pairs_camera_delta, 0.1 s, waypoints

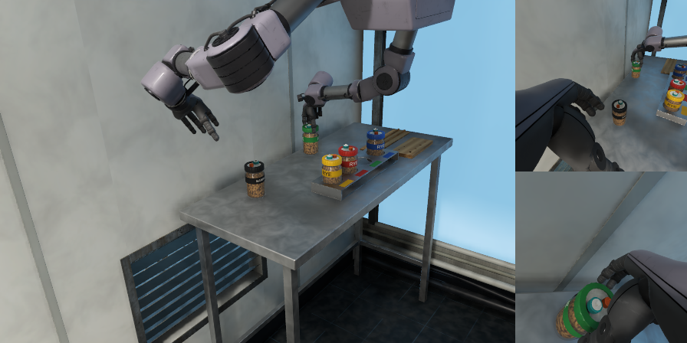R 214 -183 1838, 7 92 39, -19 -37 91, 79, tips 15 0 124, 25 93 125, 5 93 125, -11 40 66, -27 38 60. L -118 -111 1208, 55 73 42, 16 40 -90, 86, tips 15 4 124, 25 -97 126, 5 -97 126, -15 -98 122, -38 -95 107. Base. Camera 687, -7 -92 -39

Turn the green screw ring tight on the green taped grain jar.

R: position x=+0 y=-2 z=+0 rotation rx=-1.8 ry=-24.5 rz=-9.9 grip=+1 thumb thumb_x=+0 thumb_y=+0 thumb_z=+0 index index_x=+0 index_y=+0 index_z=+0 middle middle_x=+0 middle_y=+0 middle_z=+0 ring ring_x=+0 ring_y=+0 ring_z=+0 little little_x=+0 little_y=+0 little_z=+0 | L: position x=+1 y=+0 z=+0 rotation rx=-0.1 ry=-0.1 rz=-0.5 grip=+1 thumb thumb_x=+0 thumb_y=+0 thumb_z=+0 index index_x=+0 index_y=-1 index_z=+0 middle middle_x=+0 middle_y=+0 middle_z=+0 ring ring_x=+0 ring_y=-1 ring_z=+0 little little_x=+1 little_y=+0 little_z=+0 | base forward=+0 left=+1 turn_left=+0.0
